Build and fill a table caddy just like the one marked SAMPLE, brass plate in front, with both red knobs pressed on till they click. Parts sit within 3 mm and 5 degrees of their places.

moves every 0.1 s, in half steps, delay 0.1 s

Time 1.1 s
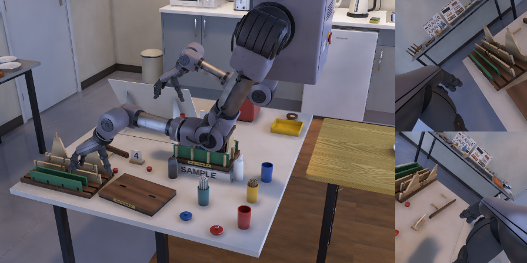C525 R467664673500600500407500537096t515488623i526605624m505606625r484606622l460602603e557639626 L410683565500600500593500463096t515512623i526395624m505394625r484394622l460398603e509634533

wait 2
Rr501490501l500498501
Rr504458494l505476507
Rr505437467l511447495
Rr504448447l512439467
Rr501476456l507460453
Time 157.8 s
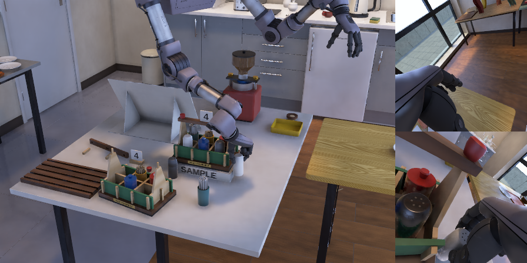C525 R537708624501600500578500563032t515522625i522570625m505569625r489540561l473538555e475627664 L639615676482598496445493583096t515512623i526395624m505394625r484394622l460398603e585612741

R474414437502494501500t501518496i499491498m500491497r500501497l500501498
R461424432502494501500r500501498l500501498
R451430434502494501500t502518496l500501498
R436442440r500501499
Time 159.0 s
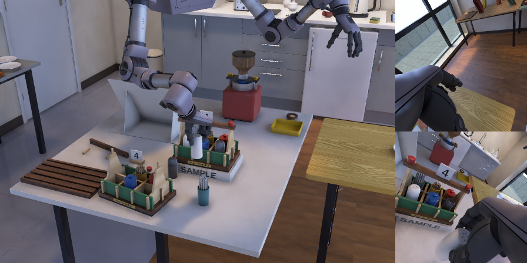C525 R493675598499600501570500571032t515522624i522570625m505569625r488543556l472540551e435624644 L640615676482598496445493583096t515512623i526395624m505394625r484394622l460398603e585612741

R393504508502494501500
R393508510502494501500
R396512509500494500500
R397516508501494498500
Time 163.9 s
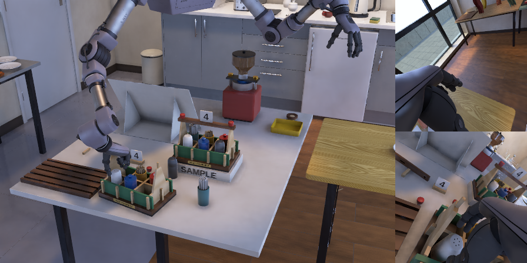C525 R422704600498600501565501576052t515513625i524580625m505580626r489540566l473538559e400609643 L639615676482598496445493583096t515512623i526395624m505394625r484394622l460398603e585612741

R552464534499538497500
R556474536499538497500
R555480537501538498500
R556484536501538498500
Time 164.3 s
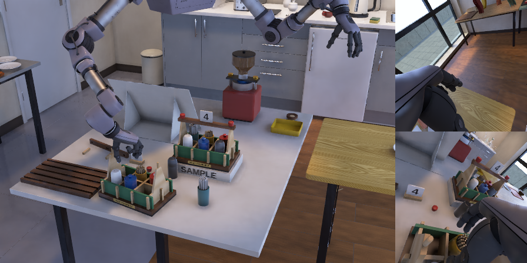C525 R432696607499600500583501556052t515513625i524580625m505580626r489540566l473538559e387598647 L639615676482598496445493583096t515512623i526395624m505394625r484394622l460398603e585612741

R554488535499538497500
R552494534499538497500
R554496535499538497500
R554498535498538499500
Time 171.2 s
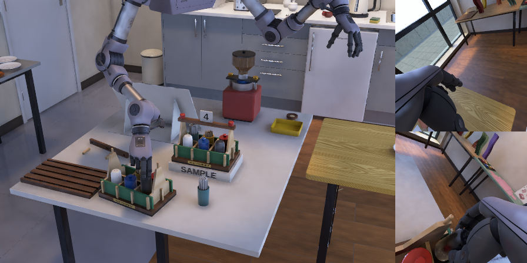C525 R451700582495600498515499401032t515522624i522569625m505568626r488542556l472540551e410624672 L640615676482598496445493583096t515512623i526395624m505394625r484394622l460398603e585612741

R500538500
R500538500
R500534500
R500528500t500518496m500490496r500501500
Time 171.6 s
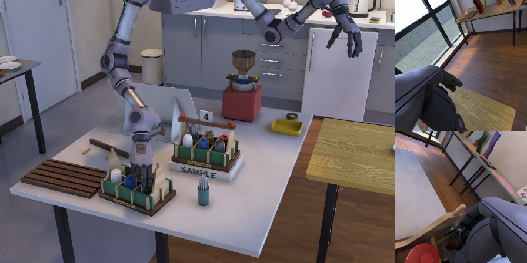C525 R451708582495600498515499401032t515522624i522569625m505568626r488542556l472540551e415626672 L640615676482598496445493583096t515512623i526395624m505394625r484394622l460398603e585612741

R500516500
hold
R500500500
hold
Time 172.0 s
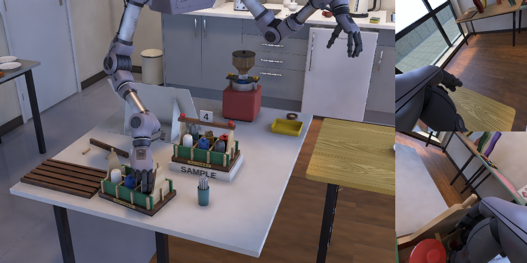C525 R451712582496600498515499401032t514522624i522568625m505568625r488543556l472540551e417627672 L639615676482598496445493583096t515512623i526395624m505394625r484394622l460398603e585612741

Rt501514497i500495499m500492497
Rt500505499i500498499m500497499
Rt500499500i500501500m500501500
hold
Rt500499500i500501500m500501500
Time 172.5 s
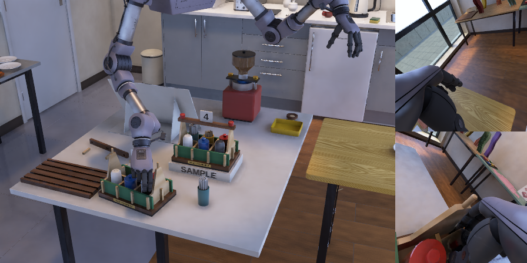C525 R451712582496600498515499401035t514520624i523570625m505570626r488543556l472540551e417627672 L639615676482598496445493583096t515512623i526395624m505394625r484394622l460398603e585612741

Ri500501500m500501500
Rt500497500i500503500m500503500
Rt500494500i501507500m500507500r500499503l500499502
Rt501495500i501507500m500507500r500498506l500499504
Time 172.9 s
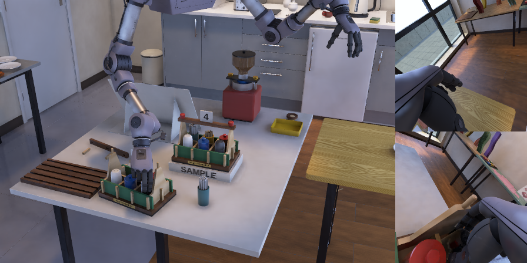C525 R451712582496600498515499401039t514518624i523572625m505572626r488543556l472540551e417627672 L639615676482598496445493583096t515512623i526395624m505394625r484394622l460398603e585612741

Rt501498500r500497507l500499504
Rr500498506l500499505
Rr500499504l500499504
R500496500t500499500i500501500m500501499r500500503l500499504
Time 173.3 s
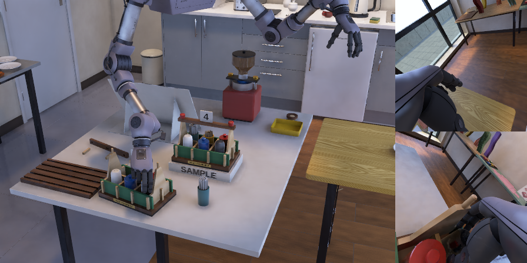C525 R451712582495600498515499401048t515515624i523578625m505578626r489540564l473538557e417627672 L639615676482598496445493583096t515512623i526395624m505394625r484394622l460398603e585612741

R500478500500496500500t500497500i500504500m500504499
R500456500500492500500
R501440498500482500500
R505434498501470498500
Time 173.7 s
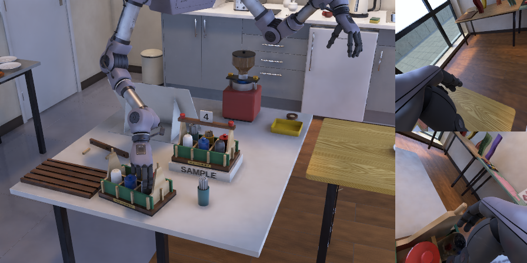C525 R451706582496600498519499402054t515513624i524581625m505582625r489540566l473538560e414626672 L639615676482598496445493583096t515512623i526395624m505394625r484394622l460398603e585612741

R513434500501464498500
R519436503501462498500
R526444502503464499500
R533448501503462499500
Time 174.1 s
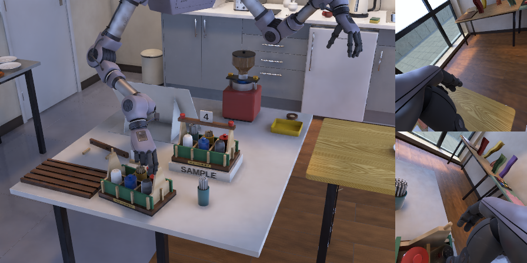C525 R454692582497600497544499410055t515512624i524582625m505582625r489540566l473538560e402620670 L640615676482598496445493583096t515512623i526395624m505394625r484394622l460398603e585612741

R539456502501462498500
R544464502501464498500
R548474502503464499500
R553480502503464499500
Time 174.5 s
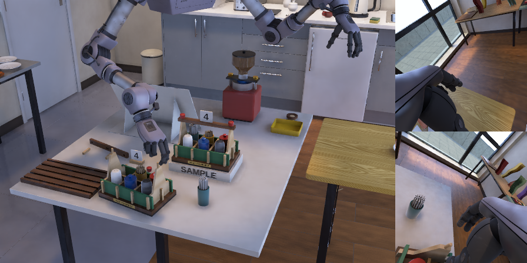C525 R463683583498600497567499425055t515512624i524582625m505582625r489540566l473538560e398616664 L639615676482598496445493583096t515512623i526395624m505394625r484394622l460398603e585612741

R553490502503464499500
R555496503501462498500
R555502502501464498500
R553508502502464501500
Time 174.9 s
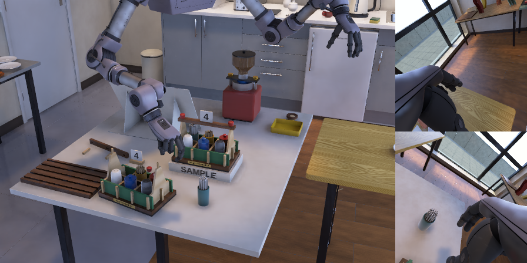C525 R475681583499600497584499446055t515512624i524582625m505582625r489540566l473538560e404618660 L640615676482598496445493583096t515512623i526395624m505394625r484394622l460398603e585612741

R555512503502464501500
R555516503501464498500
R552522504503464499500
R552526504502462501500
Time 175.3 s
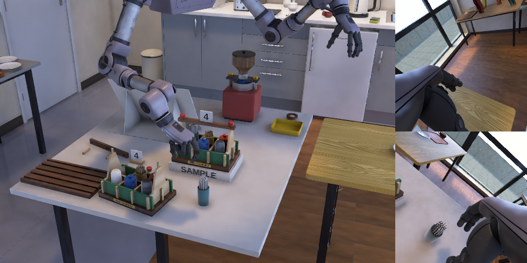C525 R486685584500600498596500471055t515512624i524582625m505582625r489540566l473538560e416623656 L639615676482598496445493583096t515512623i526395624m505394625r484394622l460398603e585612741

R551530502500464500500
R548538502501464498500
R546546503503464499500
R539550502502466501500
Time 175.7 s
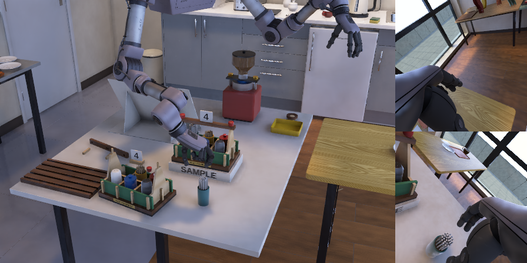C525 R497692585501600499600499498055t515512624i524582625m505582625r489540566l473538560e431627651 L639615676482598496445493583096t515512623i526395624m505394625r484394622l460398603e585612741

R526550502500474500500
R511542501500484500500
R500524500
hold
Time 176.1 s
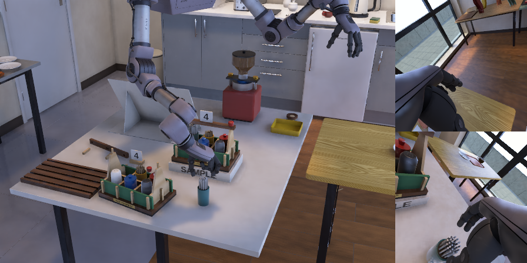C525 R502702585500600500599500515055t515512624i524582625m505582625r489540566l473538560e444626646 L639615676482598496445493583096t515512623i526395624m505394625r484394622l460398603e585612741

R500500500
hold
R500502500
R500516500
R500530500
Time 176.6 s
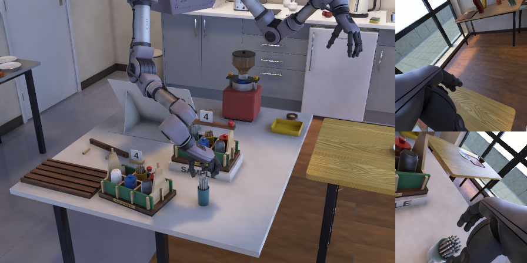C525 R502702585500600500599500515055t515512624i524582625m505582625r489540566l473538560e444626646 L639615676482598496445493583096t515512623i526395624m505394625r484394622l460398603e585612741

R502538501
R501538498
R500540500
R500540500
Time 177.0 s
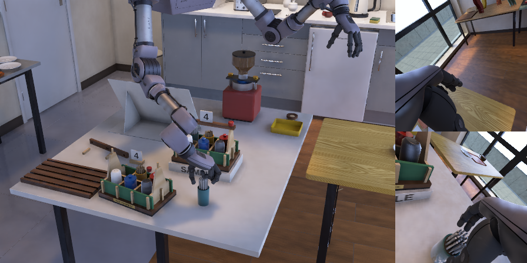C525 R502711585500600500599500515055t515512624i524582625m505582625r489540566l473538560e449625644 L640615676482598496445493583096t515512623i526395624m505394625r484394622l460398603e585612741

R500536500
R500528500
R501514498
R500506500499500502500
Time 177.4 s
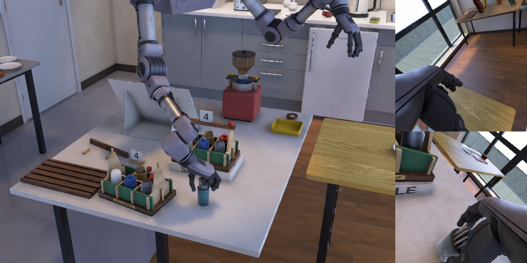C525 R502718585500600500599500515055t515512624i524582625m505582625r489540566l473538560e455623640 L640615676482598496445494583096t515512623i526395624m505394625r484394622l460398603e585612741

hold
Rt500503500i500498500m500499500
Rt500506500i500495500m500495500
hold
